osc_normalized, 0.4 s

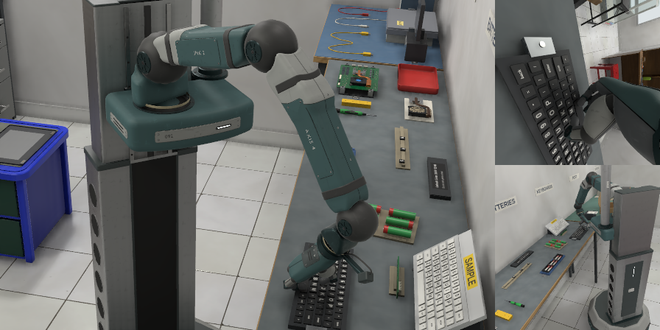R 499 149 21, -31 45 -84, -44 -85 -30, 14, tips 17 27 106, 17 68 108, 6 43 74. Base. Camera 1456 -560 922, -77 43 -47, 47 88 4

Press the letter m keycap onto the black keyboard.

[0.000, -0.007, 0.028, 0.364, -0.440, 0.551, 0.69, 0.000, 0.000, 0.000, 0.000, 0.000, 0.000, 0.000, 0.000, 0.000, 0.000, 0.000, 0.000]
